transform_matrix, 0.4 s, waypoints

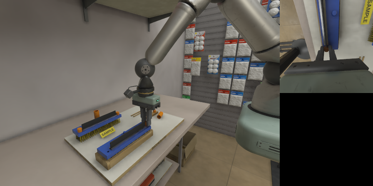R 435 317 83, 0 0 -100, 100 1 0, 16. Camera 113 712 358, 64 -72 -28, -75 -66 -4
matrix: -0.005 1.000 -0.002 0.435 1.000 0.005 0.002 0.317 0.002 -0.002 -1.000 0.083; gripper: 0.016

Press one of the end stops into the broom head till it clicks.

matrix: -0.005 1.000 -0.001 0.435 1.000 0.005 0.003 0.317 0.003 -0.001 -1.000 0.079; gripper: 0.000
